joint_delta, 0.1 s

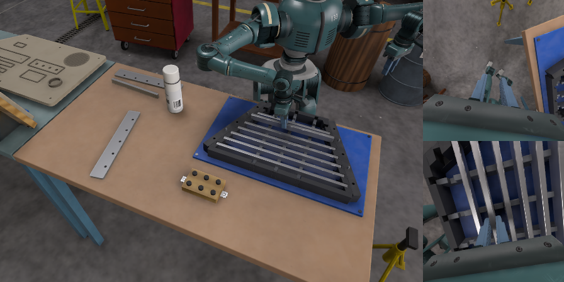R joints 86 60 -90 119 -94 76 3, 419 -209 75, 12 17 -98, 82 -57 0, 12. L joints 123 65 -102 129 112 -96 86, 325 246 209, 0 0 -100, 38 -92 0, 28. Torso joints 468. Base. Camera 1193 -654 936, -65 12 -75, 18 98 0

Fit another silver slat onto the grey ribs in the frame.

R496496498496498501500488 L500500500500500500500500 B500500500
